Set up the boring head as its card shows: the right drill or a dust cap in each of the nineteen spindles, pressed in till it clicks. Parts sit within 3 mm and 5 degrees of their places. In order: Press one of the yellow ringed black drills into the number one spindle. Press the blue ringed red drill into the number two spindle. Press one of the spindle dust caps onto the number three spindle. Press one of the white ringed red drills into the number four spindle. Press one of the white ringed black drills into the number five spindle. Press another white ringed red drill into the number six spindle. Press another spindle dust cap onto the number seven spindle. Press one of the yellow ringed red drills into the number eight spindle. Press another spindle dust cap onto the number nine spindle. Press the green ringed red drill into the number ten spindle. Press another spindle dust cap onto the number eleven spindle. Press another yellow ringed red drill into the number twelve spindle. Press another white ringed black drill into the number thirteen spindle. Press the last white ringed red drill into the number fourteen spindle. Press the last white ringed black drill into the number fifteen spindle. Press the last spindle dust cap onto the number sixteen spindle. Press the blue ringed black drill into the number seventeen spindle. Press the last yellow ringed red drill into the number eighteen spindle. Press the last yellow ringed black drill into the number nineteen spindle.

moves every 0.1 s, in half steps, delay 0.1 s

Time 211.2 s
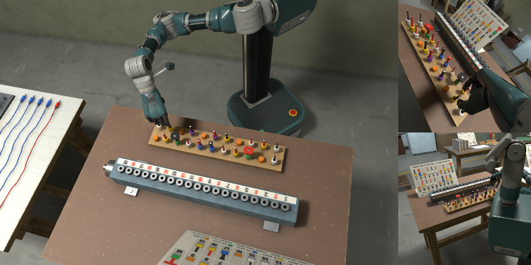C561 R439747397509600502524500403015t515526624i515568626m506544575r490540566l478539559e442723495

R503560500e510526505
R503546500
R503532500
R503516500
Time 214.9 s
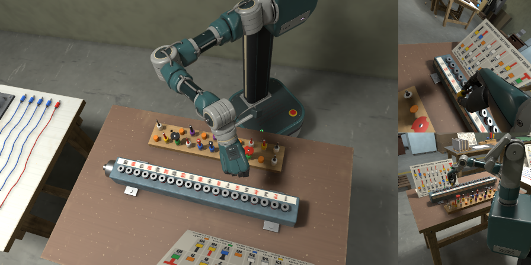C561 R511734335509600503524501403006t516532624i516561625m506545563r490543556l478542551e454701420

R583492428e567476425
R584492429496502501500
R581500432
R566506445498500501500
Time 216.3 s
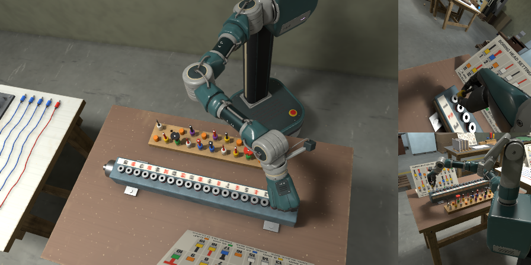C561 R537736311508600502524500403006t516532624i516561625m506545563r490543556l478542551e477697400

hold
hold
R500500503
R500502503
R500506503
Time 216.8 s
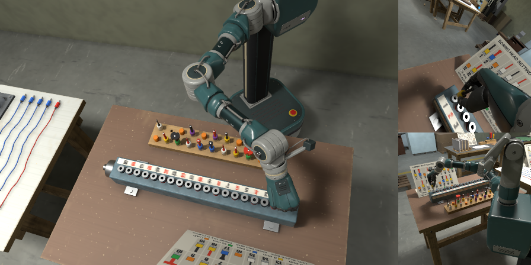C561 R537736311508600502524500403006t516532624i516561625m506545563r490543556l478542551e477697400

R500506503
R500506503
R500506503
R500506503
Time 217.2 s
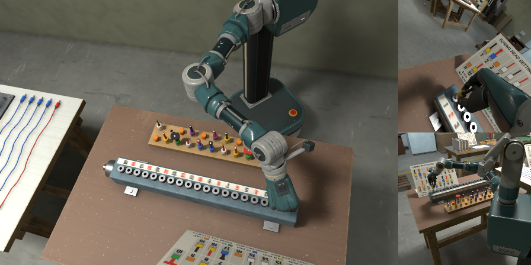C561 R537738311508600502524500403006t516532624i516561625m506545563r490543556l478542551e477697400

R500508503
R501510504
R501510504
R501508502
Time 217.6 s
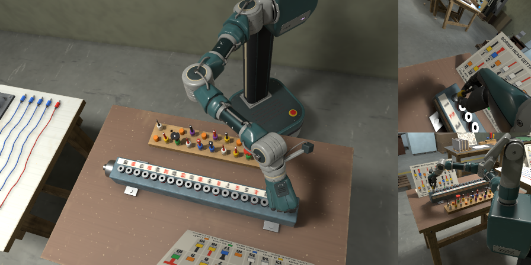C561 R537740311508600502524500403006t516532624i516561625m506545563r490543556l478542551e477698400

R501508502
R501510504
R501510504
R500508503
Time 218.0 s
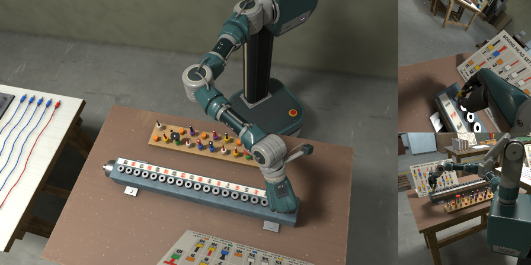C561 R537742311508600502524500403006t515532624i516561625m506545563r490543556l478542551e477699400

R500512503
R503516503t502528489
R500520503
R500526503
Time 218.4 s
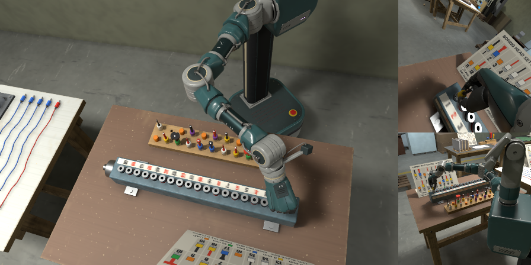C561 R537743311508600501524499403006t515532624i516560625m506545563r490543556l478542551e477699400

R500530503
R501500502500500500500
R501498502501500502500
hold
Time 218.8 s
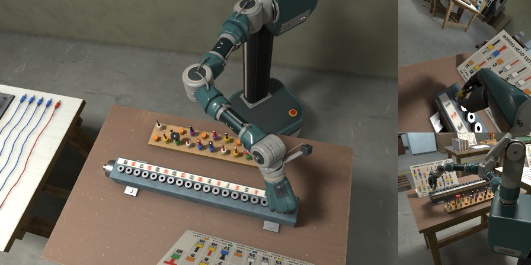C561 R537743311509600501524499403006t515532624i516560625m506545563r490543556l478542551e477700400

hold
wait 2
R501494504
R501490504
R501488504
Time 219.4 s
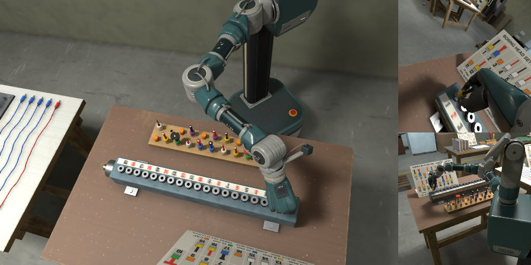C561 R537743311508600502524500403006t515532624i516560625m506545562r490543556l478542551e477700400

R501490504500500500500
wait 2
Rt501515495i502486495
R501492504t500499500i500499500
Ri500501500
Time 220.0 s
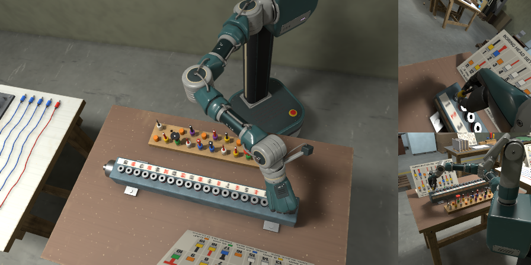C561 R537742311508600502524500403007t515532624i515561625m506545562r490543556l478542551e476699400

Rt500499500i500501500
R500498503t500498500i500501500
R501494502t500497500i500501500
R500472503t500495500i500505500m500499504r500499504l500499503
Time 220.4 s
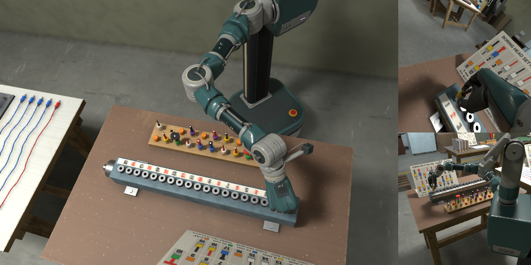C561 R537741311508600502524500403011t515529625i515564626m506545562r490543556l478542551e477699400

R501444504
R500418506i500503500m500499508r500498507l501498506
R494408511t501500500m500500505r500500504l500499503
R468432536502500499500m500500503r500501503l500500503
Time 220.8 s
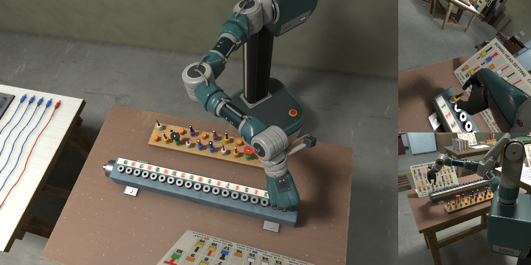C561 R537728312508600502524500403016t515525625i515568626m506543569r490541562l478540556e477696400

R441468560500500497500t500501500m500500502r500500502l500500502e436498545
R423500573502500496500m500500502
R424516577500500494500m500500502
R427524574503500495500m500500502r500499501l501500501
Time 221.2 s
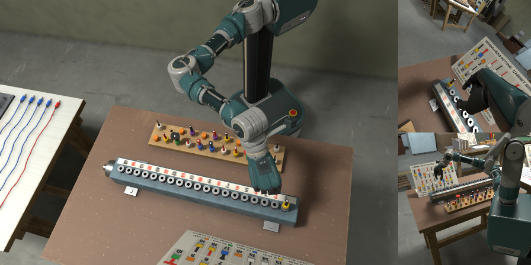C561 R524723323510599502524500403015t515526625i515568626m507544572r490541564l478540558e466695408

R427524574503498495500m500500502
R427524574503498495500r500499501
R425524576502500493500l500499501
R425526576502500493500r500500501
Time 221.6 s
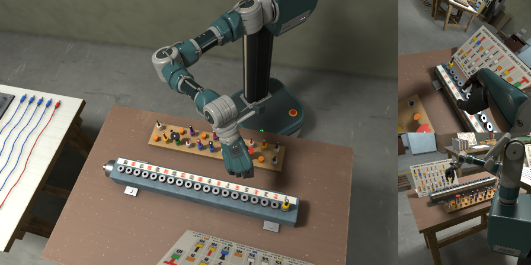C561 R508728339515599503524500403015t515526625i515568626m507543574r490540565l479540559e451701425

R425524576503500495500e458526592
R426524573503500495500e466530591
R426524573502500493500e471528594
R427524574e478524591
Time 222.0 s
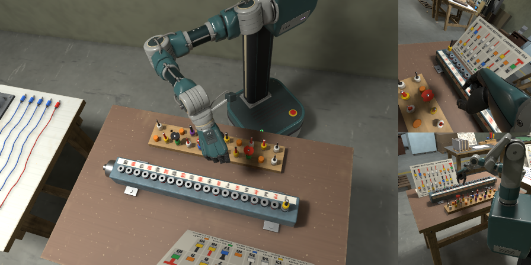C561 R489734356520598504524499403015t515526625i515568626m507543574r490540566l479539560e439708450

R427526574502498496500e484526594
R428528573502498496500e491526587
R430530569502500496500e497526582
R447534555503500497500
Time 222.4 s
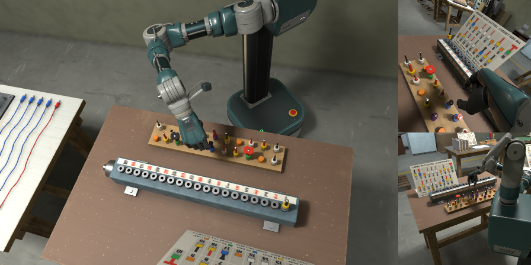C561 R475739369523597505524499403015t515526625i515568626m507543574r490540566l479539560e437712465

R465532536
R483520517
hold
hold
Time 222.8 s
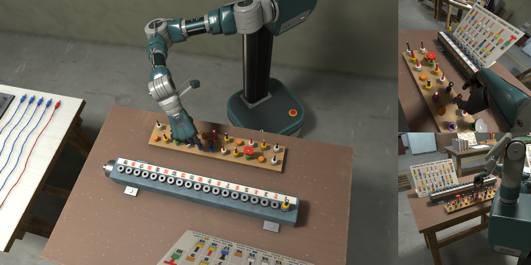C561 R468745376524597506524500403015t515526625i515568626m507543574r490540566l479539560e437715475

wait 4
R502500499
hold
hold
hold
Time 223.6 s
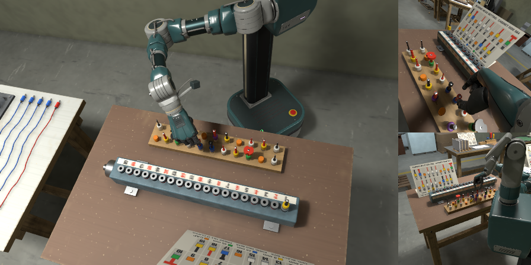C561 R468745375523597506524500403015t515526625i515568626m507543574r490540566l479539560e437715475

R504516502
R504538502
R503556500
R503564500
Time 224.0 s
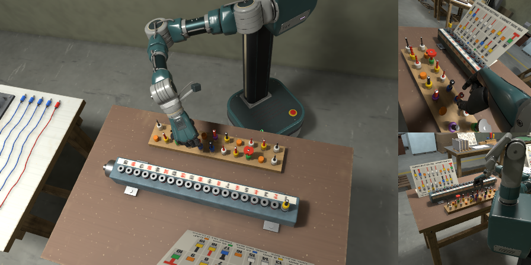C561 R468752375523597506524500403015t515526625i515568626m507543574r490540566l479539560e437715476

R503556500e501512507
R501542502e501512504
R501522502e501510502
hold
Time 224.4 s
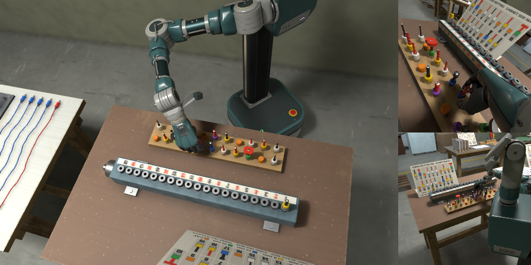C561 R468762375524597506524500403015t515526625i515568626m507543574r490540566l479539560e437717477

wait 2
Rt500506500i500494500
R501502502
Rt500505500i500494500
Rt500505500i500493500
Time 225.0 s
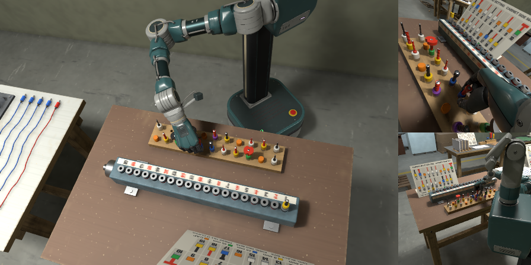C561 R468762375523597506524500403009t515530625i515564626m507543574r490540566l479539560e437717477

Rt500506498i501493498
Rt501516494i503483493m500500498r500500497l500501498
Rt503526489i505474488m500500497l501500497
Rt503528489i505473488m500500497r500500497l501501497
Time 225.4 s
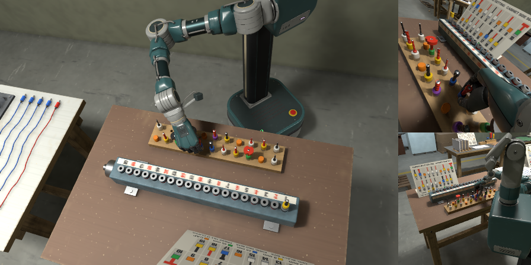C561 R468762376523597506524500403006t515531624i515561626m507544574r490540566l479539559e437717477

R503494500t503528489m500500497r500500497l501501497
R503484500m500500497r500500497
R503464500m500500497r500500497l500500498
R504444499m500500497r500500497l500500498
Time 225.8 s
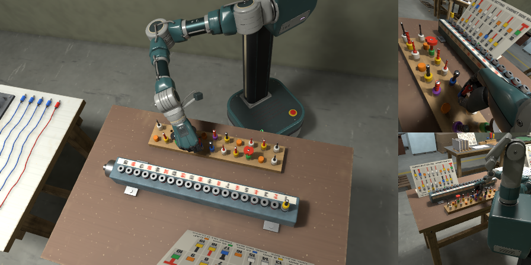C561 R468761375523597506524500403005t514532624i516561625m507544569r490540561l479540555e437717477

R511422491
R521410479500500500500t504527489m500500497r500501497l500501498e497488463
R541422459
R558442442m500500497l500501498
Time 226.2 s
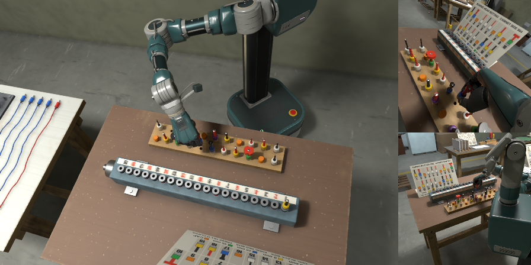C561 R470746373523597506524500403005t514532624i516561625m507544566r491540558l479540553e437714473

R569466429500500500500m500501498r499501499
R572482424
R575488424
R573490426m500500499r500502499
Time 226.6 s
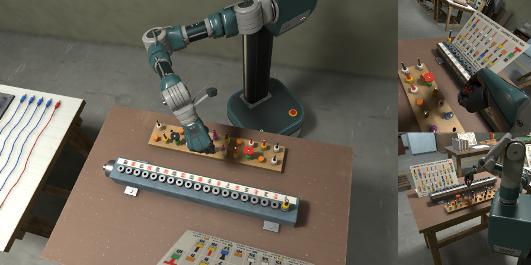C561 R484737359524597506524500403005t515533624i516561625m507545563r490542556l478541551e438709455

R573492426
R573492426
R573492426
R573492426
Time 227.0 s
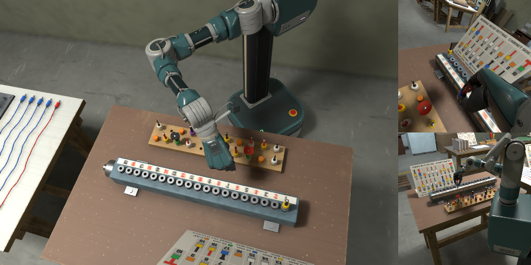C561 R500736343524597506524501403005t515533624i516561625m507545562r490543556l478542551e445704436

R574492427
R573492428e558482423
R572494427e565480425
R569496429e566484432
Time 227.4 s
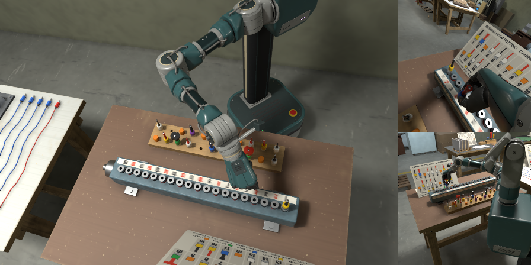C561 R516735327524597507524501403005t515533624i516561625m507545562r490543556l478542551e456700418

R558504444e556490448
R539512463
R518508481497502500500
hold
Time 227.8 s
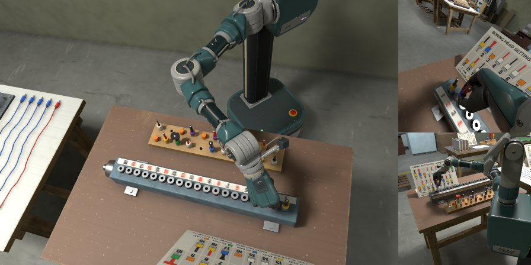C561 R529737313524597506524500403005t515533624i516561625m507545562r490543556l478542551e469698406

hold
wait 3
R501496504
hold
R501496504
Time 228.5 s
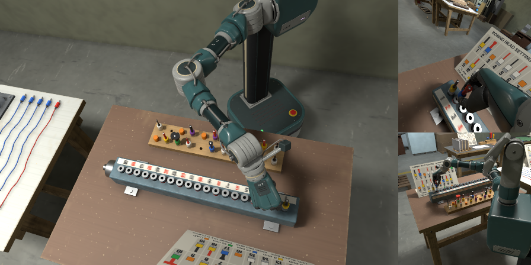C561 R529737313524597505524500403005t515533624i516561625m507545562r490543556l478542551e469698406

hold
Rt505527488
hold
R501498504
R501502504
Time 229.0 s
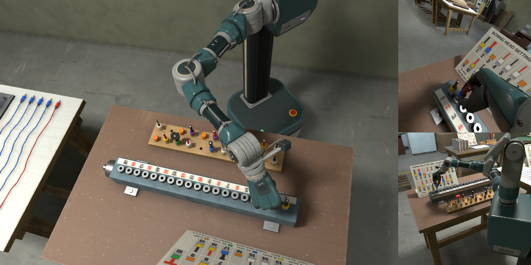C561 R529737313524597505524500403005t515533624i515561625m507545562r490543556l478542551e469698406

R501504504
R503506503
R503506503
R501508504
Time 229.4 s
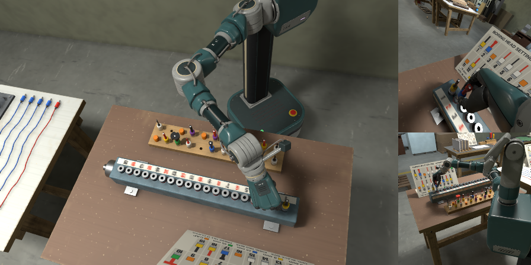C561 R529738314524597505524500403005t516533624i515561625m507545562r490543556l478542551e469698406

R500508503
R500508503
R501508504
R501510504
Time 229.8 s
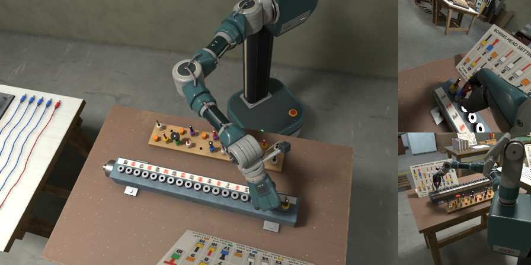C561 R529740314524597505524500403005t516533624i515561625m507545562r490543556l478542551e469699406

R500510503
R500510503
R501508504t503526490i505473488
R501512504
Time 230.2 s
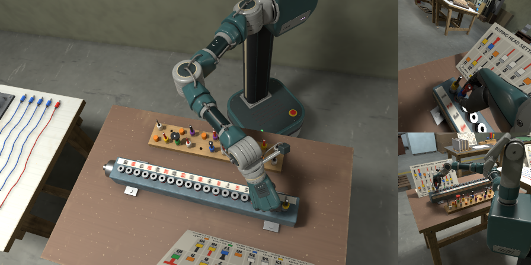C561 R529742314524597505524499403005t516533624i515561625m507545562r490543556l478542551e468699406

R500516503
R500520503
R501524502
R500528503
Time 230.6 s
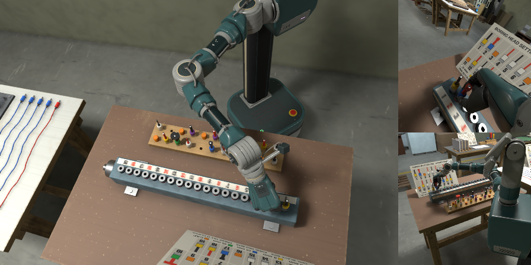C561 R529743313525597504523498403005t516532624i516561625m507545562r490543556l478542551e469700406

R500500500500500500500
R501498502501500502500
hold
hold
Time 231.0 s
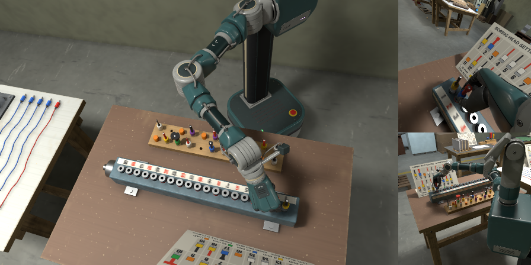C561 R529743313525597505523499403006t516531624i516560625m507545562r490543556l478542551e469700406

hold
Rt503528488
R501502504
R502498506501500502500
R502492506
R501490504
R501490504
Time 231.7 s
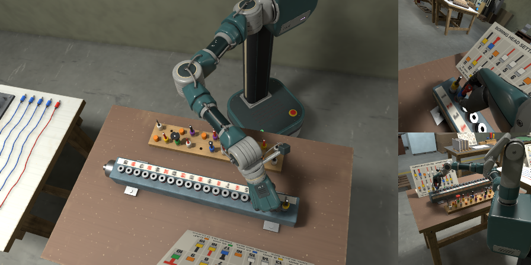C561 R529742313524597506523500403006t515532624i516561625m507545562r490543556l478542551e469700406

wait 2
R501492504t502520493i503481492
Rt501506498i501494498
Rt500499500i500501500
Rt500499500i500501500
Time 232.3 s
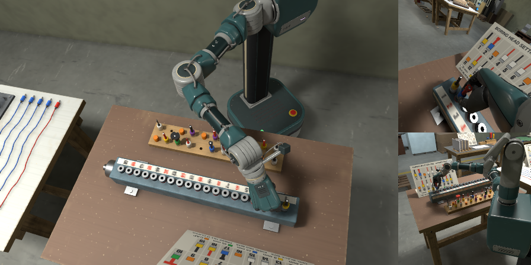C561 R529742313524597505523500403007t515532624i515562625m507545562r490543556l478542551e468700406

R501494504t500498500i500501500
R501490502t500498500i500501500
R501468502t500495500i500504500m500500502r500499502l500499501
R501442504m500499505r500498504l500499503
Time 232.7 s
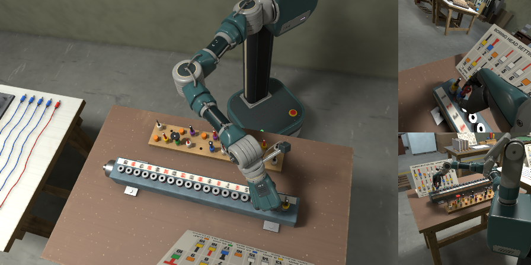C561 R529740313524597505523500403010t515529624i515564626m507545562r490543556l478541551e469699406

R501414507m499499509r500497505l500499503
R499402514500498503500m499499507r500499506l501499505
R498428547498492504500m500498504
R496472583497486508500m500500502r500501503l500500503
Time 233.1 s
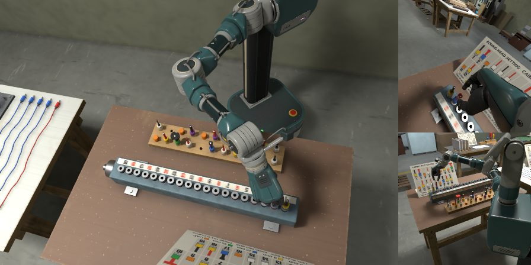C561 R529722315523597505525499403015t515526624i515568626m506543571r490541562l479540556e470696405

R492514600495480512500m500500502r500500502l500500502
R493540602493476517500r500500502l500500502
R496556602495474518500m500501502
R496560602495472518500r500499501
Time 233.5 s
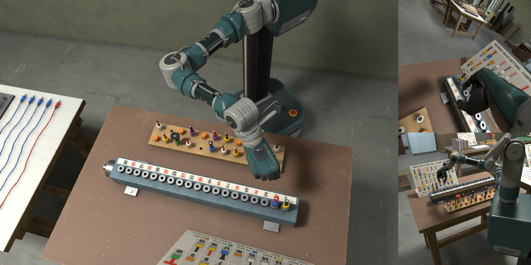C561 R526726336512599503539498408015t515525624i515568626m506543573r490541565l478540559e459698415

R495562600495474515500l500499501
R494564593496478514500
R495558573498486510500
R498550549501492504500
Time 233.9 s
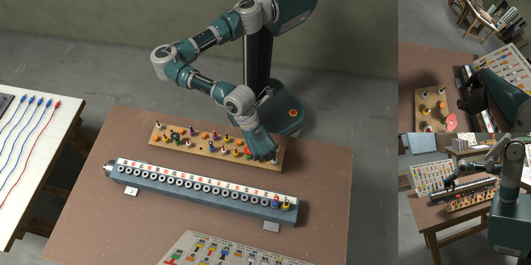C561 R524740355501600500554499416016t515525624i515568626m506544574r490540566l478539560e449702428

R500530527501496502500
hold
hold
hold
R501518502
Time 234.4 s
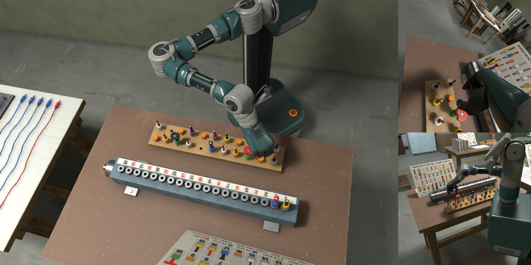C561 R524745360500600500556500417016t515525624i515568626m506544574r490540566l478539560e446703432

R503542500
R501566502
R503574503
R501566504
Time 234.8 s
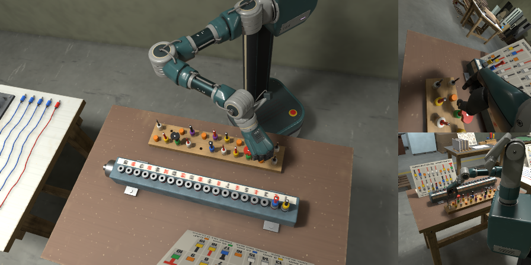C561 R524753360500600500556500417016t515525624i515568626m506544574r490540566l478539560e446703432

R501546504
R501522502
R501506502
hold
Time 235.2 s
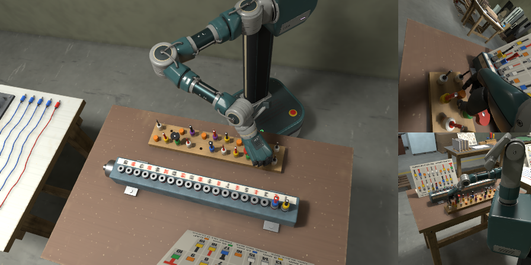C561 R524764360500600500556500417016t515525624i515568626m506544574r490540566l478539560e447704432

hold
R500500503t500504501i500494500
hold
R500502503t500505500i500493499
Rt500506500i501493500
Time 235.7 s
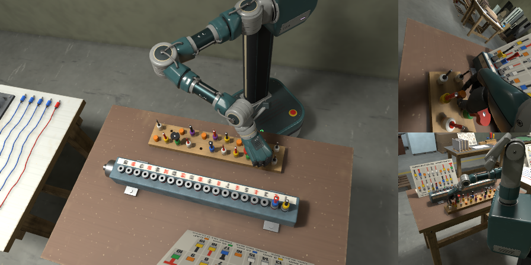C561 R524764360500600500556500417010t515528625i515563626m506544574r490540566l478539560e447704432

Rt500502499i500497499
R501500504t501512496i502488496m500500499r500500499l501501499
Rt502523492i504478491m500500497r500500497l501501497
Rt503529489i505473488
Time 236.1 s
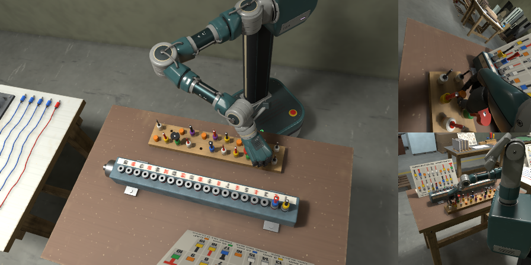C561 R524764360500600500556500417007t515530624i516561626m506544574r490540565l479539559e447704432

R500494503m500500497r500500497l501500497
R501486502i504472487m500500497r500500497
R501464502t504527489m500500497r500500497l500500498
R501444502m500500497r500500497l500500498
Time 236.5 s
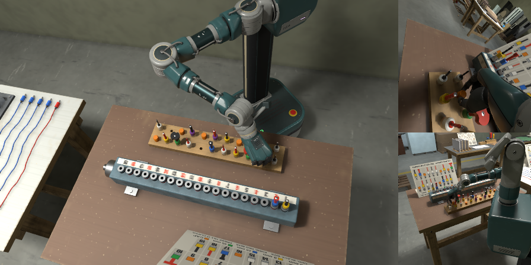C561 R524761360500600500556500417006t514532624i516561625m506544569r490540561l479540555e446703432

R500420500
R501406492500502500500m500500497r500501497l500501498
R499406469500506500500
R498418446500510500500t505527489m500500497l500501498
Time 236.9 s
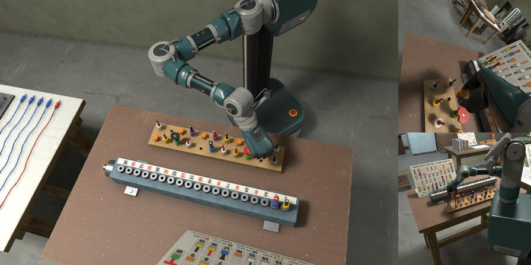C561 R524745358500600500555500417006t514532624i516561625m507544566r490540558l479540553e447703432

R495430427500516500500
R494438417500520500500m500501498r499501499l500501499
R494444415500522500500
R493448413498522501500
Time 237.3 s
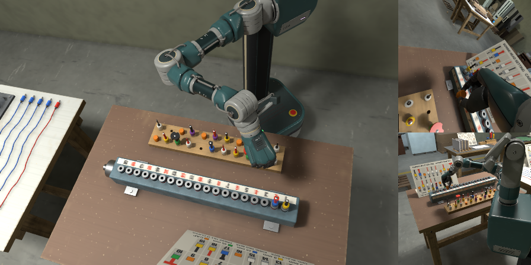C561 R523731342501600501545500410006t515532624i516561625m507545564r490541557l478541552e453701422

R493462410498522501500m500500499r500502499l500500499e552482444
R495482409498522501500e552480450
R494524423498520501500
R495562446497516500500
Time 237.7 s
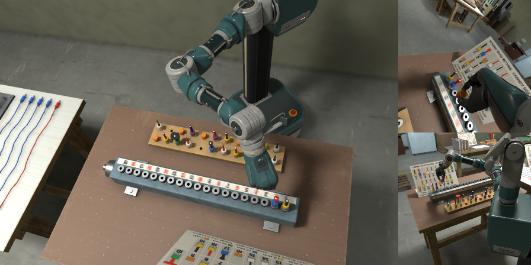C561 R522725322500600501530501405006t515532624i516561625m507545563r490543556l478542551e464698410

R496572471497510500500
R498560491
R501534502
hold
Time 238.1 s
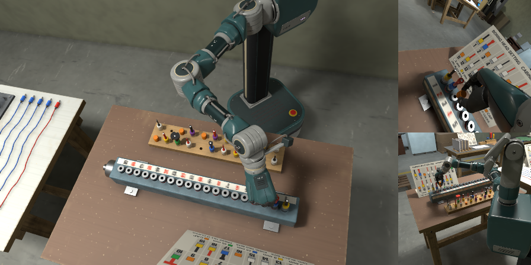C561 R521739316501600500524500403006t515532624i516561625m507545562r490543556l478542551e467701407

hold
R500500503
hold
R500498503
